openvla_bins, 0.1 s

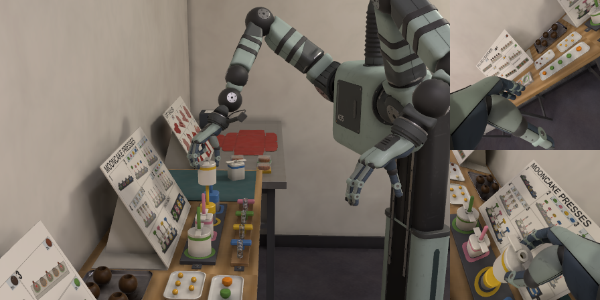R -53 40 1555, 10 99 5, -93 11 -36, 45, tips 12 10 105, 21 68 105, 5 67 105, -8 36 47. L 276 82 1012, 2 96 27, 97 -8 23, 81, tips 13 10 103, 18 -89 104, 3 -89 105, -11 -90 102. Base. Camera 625, -2 -96 -26

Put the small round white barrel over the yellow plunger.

128 137 131 129 128 129 95 128 128 128 128 128 128 128 128 128 128 128 128 128 128 128 128 128 128 255 128 128 128 128 128 128 128 128 128 128 128 128 128 128 128
